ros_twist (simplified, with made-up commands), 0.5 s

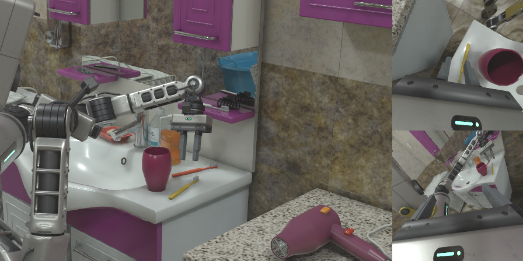R 287 -102 376, -7 97 -22, 90 -4 -43, 110. L 506 393 115, -4 -41 -91, -92 38 -13, 31. Camera 595 -1391 762, -4 95 -30, 100 5 3

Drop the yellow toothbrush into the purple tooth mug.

right_twist: {linear: {x: 0.000, y: 0.000, z: 0.000}, angular: {x: 0.00, y: 0.00, z: 0.00}}
right_gripper: {position: 0.110}
left_twist: {linear: {x: -0.009, y: 0.079, z: -0.119}, angular: {x: 0.30, y: 0.11, z: -0.10}}
left_gripper: {position: 0.031}
